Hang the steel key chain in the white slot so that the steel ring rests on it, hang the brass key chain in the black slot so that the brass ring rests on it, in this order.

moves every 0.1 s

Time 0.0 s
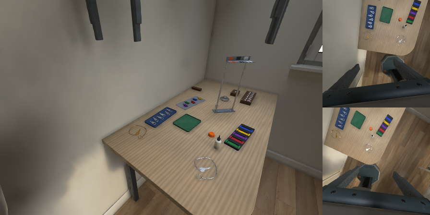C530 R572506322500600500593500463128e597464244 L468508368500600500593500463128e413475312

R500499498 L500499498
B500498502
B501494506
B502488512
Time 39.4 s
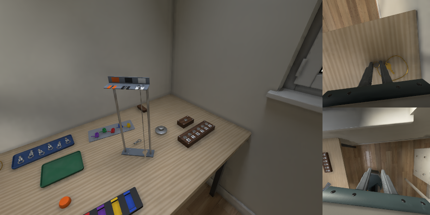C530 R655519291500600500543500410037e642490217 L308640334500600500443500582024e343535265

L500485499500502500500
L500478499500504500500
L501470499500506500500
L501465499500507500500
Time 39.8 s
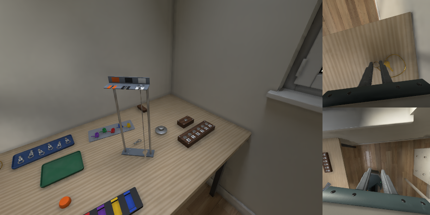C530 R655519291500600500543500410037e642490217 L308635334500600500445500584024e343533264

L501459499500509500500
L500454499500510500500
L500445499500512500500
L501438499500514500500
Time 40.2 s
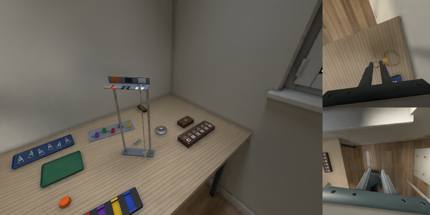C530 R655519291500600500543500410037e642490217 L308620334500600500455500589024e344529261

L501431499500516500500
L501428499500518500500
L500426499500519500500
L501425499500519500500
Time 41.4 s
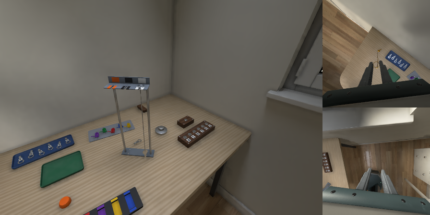C530 R655519291500600500543500410037e642490217 L313553334500600500515500599024e353507262

L539452504500519500500e519468501
L545458504500519499500e516475497
L552466504500520499500e513479494
L558472505500519499500
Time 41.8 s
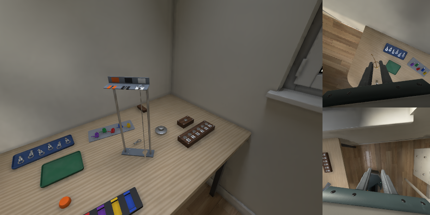C530 R655520291500600500543500410037e642490216 L324540336499600500533500595024e359498262

L565479505500519499500
L570486506500519499500
L573492506500519499500
L574497506500519499500
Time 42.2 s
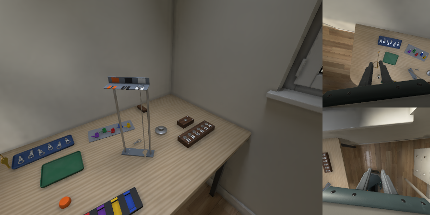C530 R655520291500600500543500410037e642490217 L347534338499600500554501584024e362493259

L574500506500519499500e508490499
L574502506500519498500e509490503
L575502506500519498500e507492508
L575502506500519498500e505496514
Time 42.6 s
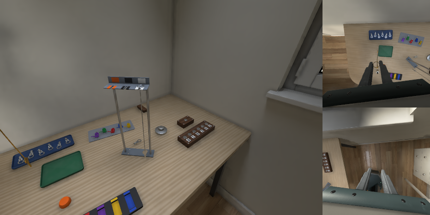C530 R655520291500600500543500410037e642490217 L370534341499600500571501571024e365490259

L575502507501519499500e506495518
L575503507500520499500e509492521
L575503507500519498500e514488523
L575503507500519498500
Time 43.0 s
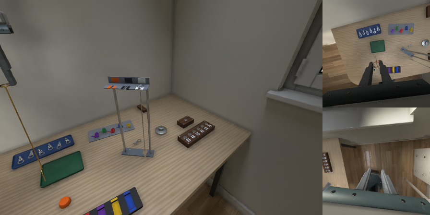C530 R655520291500600500543500410037e642490216 L394535343498600500584501554024e368487265

L575502507500519498500
L575502507500519498500e518489533
L575502507500519498500e515496542
L574503508500519498500e517497545
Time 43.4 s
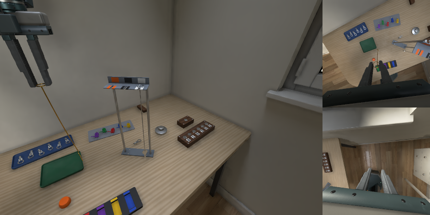C530 R655520291500600500543500410037e641490216 L418536346499600500594501535024e374482275

L573504510500520498500e520499549
L572505512500519498500e527496549
L571506515501518498500e529499552
L567506516501517498500e531501553
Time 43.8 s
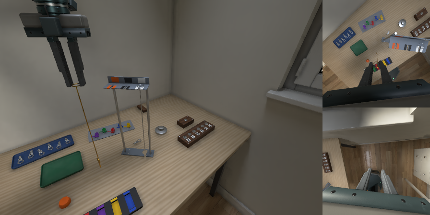C530 R655520291500600500543500410037e641490216 L438537349499600500599501517024e382480290

L561506516500515498500e529504550
L553506515500513498500e528505546
L546506514500511498500e526507541
L539505513501510499500e525505534
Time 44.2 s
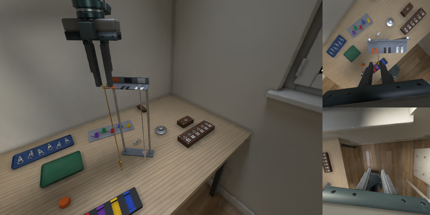C530 R655520291500600500543500410037e641490216 L458539354499600500600501499024e391481304

L533505513501508499500e522507531
L528505512500506499500e519508529
L520505510500504499500e514508523
L512503507
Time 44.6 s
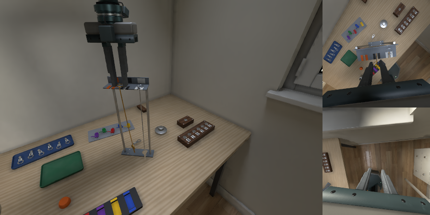C530 R655520291500600500543500410037e641490216 L468541358500600500600500491024e397483313

L506501504
hold
hold
hold
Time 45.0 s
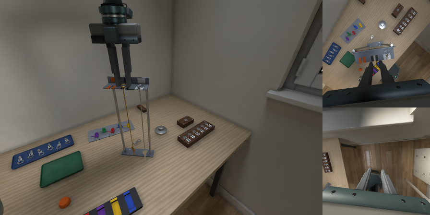C530 R655520291500600500543500410037e641490216 L470541360500600500600500490024e398484314

hold
hold
L499500499
L498500499
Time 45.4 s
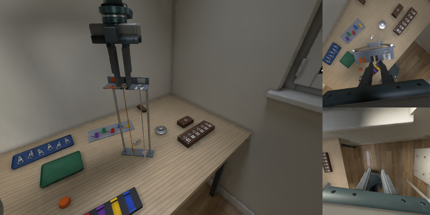C530 R655520291500600500543500410037e641490216 L470541360500600500600500490024e398484314

L497500499
hold
hold
hold
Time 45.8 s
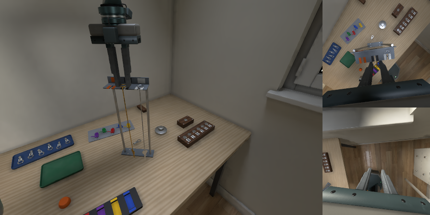C530 R655520291500600500543500410037e641490216 L470541360500600500600500490024e398484314

hold
hold
hold
hold
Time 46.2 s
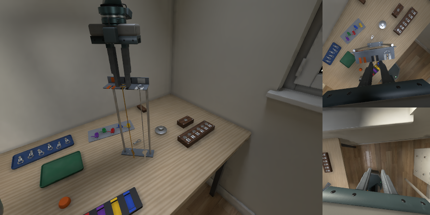C530 R655520291500600500543500410037e641490216 L470541360500600500600500490024e398484314

hold
hold
hold
hold
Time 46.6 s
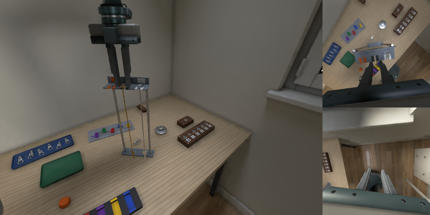C530 R655520291500600500543500410037e641490216 L470541360500600500600500490024e398484314

hold
hold
hold
hold
hold
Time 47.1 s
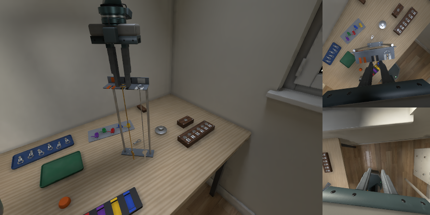C530 R655520291500600500543500410037e641490216 L470541360500600500600500490024e398484314

hold
hold
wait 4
L499500500
L499500503
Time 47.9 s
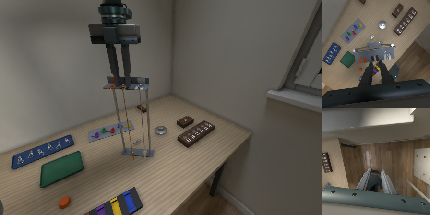C530 R655520291500600500543500410037e641490216 L470542360500600500600500490024e398484314

L499501506
L499501510
L499502513
L500504515
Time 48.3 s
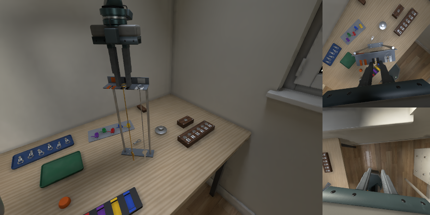C530 R655520291500600500543500410037e641490216 L469542363500600500600500490024e399484316

L500505515
L500506513
L500505510
L500504506501500500500
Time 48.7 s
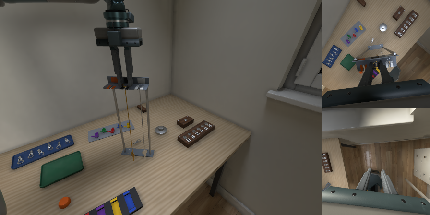C530 R655520291500600500543500410037e641490216 L470544367500600500600500490024e401485318

hold
hold
hold
hold
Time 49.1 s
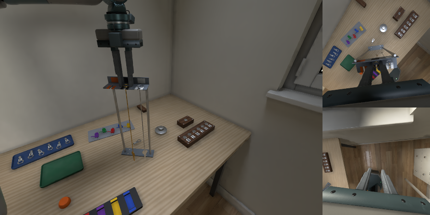C530 R655520291500600500543500410037e641490216 L470545368500600500600500490024e401485318

hold
hold
hold
hold
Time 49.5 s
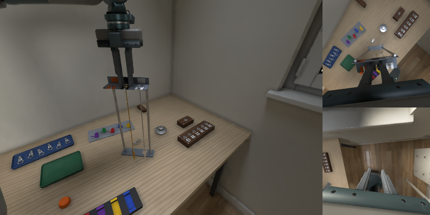C530 R655520291500600500543500410037e641490216 L470545368500600500600500490024e401485318

hold
hold
hold
hold
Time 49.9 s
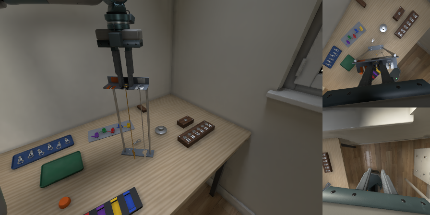C530 R655520291500600500543500410037e641490216 L470545368500600500600500490024e401485318

hold
hold
hold
hold
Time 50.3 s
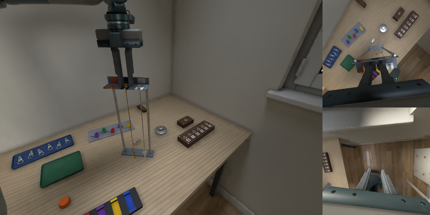C530 R655520291500600500543500410037e641490216 L470545368500600500600500490024e401485318

hold
hold
hold
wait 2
L499500499500500500513
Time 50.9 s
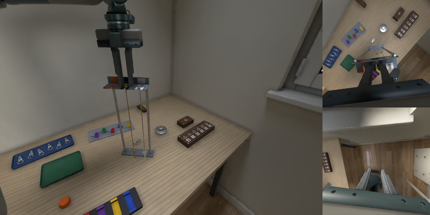C530 R655520291500600500543500410037e641490216 L470545368500600500600500490024e401485318

hold
hold
hold
hold
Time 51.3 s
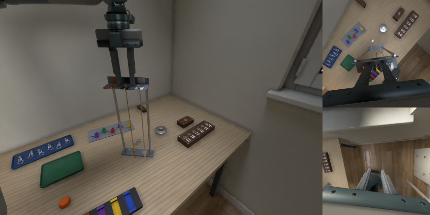C530 R655520291500600500543500410037e641490216 L470545368500600500600500490037e401485318

L499499499
L499496499
L499486497
L499473493
